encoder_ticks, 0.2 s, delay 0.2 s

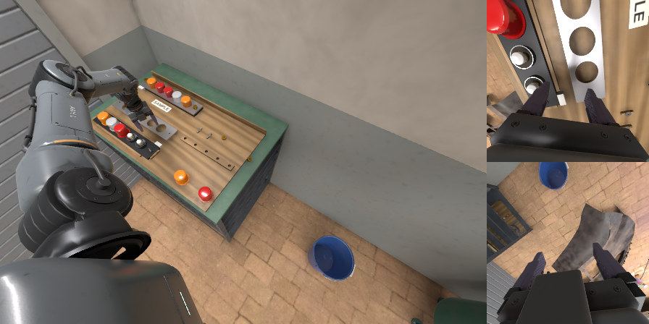R joints -35 131 16 130 -49 9 153, 363 -338 267, 0 0 -100, 0 -100 0, 94. L joints 33 91 -87 50 -44 32 -30, 149 831 107, 0 0 -100, 100 -5 0, 68. Torso joints 596. Base. Head 55 61. Camera 197 53 831, 27 40 -88, 82 -57 0
1644,3544,2234,3530,1487,2154,3786,94,2418,3084,1062,2617,1549,2415,1710,68,596,0,0,2048,2679,2742

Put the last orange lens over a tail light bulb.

1642,3546,2236,3529,1488,2155,3788,94,2419,3083,1063,2613,1548,2416,1707,68,596,-83,-10,1963,2679,2742
